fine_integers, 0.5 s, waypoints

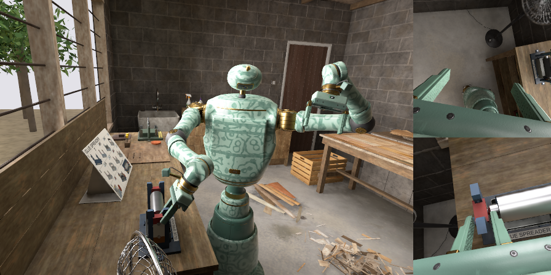R 648 -178 140, 27 -51 -82, -88 -48 0, 30. L 378 329 442, 40 -13 -91, 5 -99 16, 110. Base. Camera 1276 107 616, -94 -22 -27, -24 97 4
64776,-17838,14043,23453,-13945,7443,2980,37814,32940,44214,29271,1175,6095,11000,0,0,0

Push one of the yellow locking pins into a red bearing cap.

64737,-17878,16364,23388,-13994,7393,2930,37782,32894,44259,29169,1102,6104,11000,-2,-4,-4
